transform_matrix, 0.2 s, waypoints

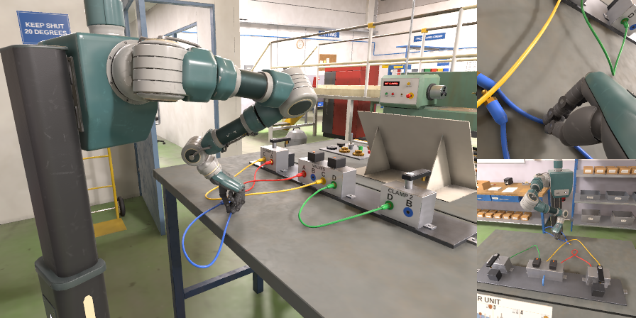R 364 -58 16, 1 4 -100, 71 -70 -2, 0, tips 15 38 125, 23 45 124, 7 50 125, -10 43 56, -22 42 51. Base. Camera -296 -661 415, 73 63 -26, 65 -76 -2
matrix: 0.702 0.712 0.012 0.364 0.711 -0.702 0.041 -0.058 0.037 -0.020 -0.999 0.016; gripper: 0.000; thumb: 0.015 0.038 0.125; index: 0.023 0.045 0.124; middle: 0.007 0.050 0.125; ring: -0.010 0.043 0.056; little: -0.022 0.042 0.051
base: 0.000 0.000 0.000

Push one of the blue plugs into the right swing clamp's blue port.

matrix: 0.678 0.735 0.012 0.363 0.735 -0.678 0.036 -0.080 0.035 -0.015 -0.999 0.014; thumb: 0.021 0.083 0.100; index: 0.016 0.028 0.114; middle: 0.004 0.030 0.112; little: -0.021 0.042 0.051
